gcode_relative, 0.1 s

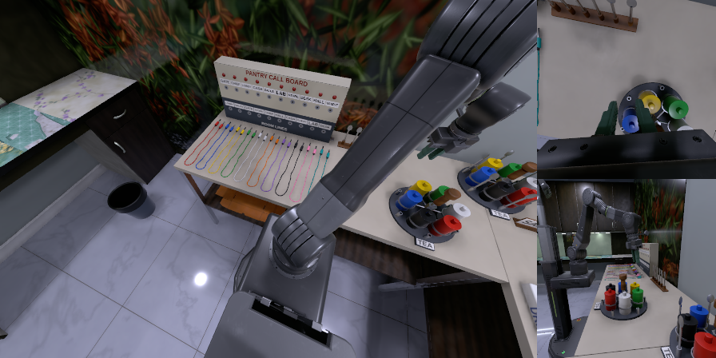R 508 -342 220, 14 4 -99, 29 -96 1, 28. Base. Camera -102 25 699, 53 21 -82, 37 -93 0

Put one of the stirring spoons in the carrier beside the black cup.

G91 G1 X11.1 Y14.1 Z-3.1 A0.1 B-1.0 C4.1 S27.6
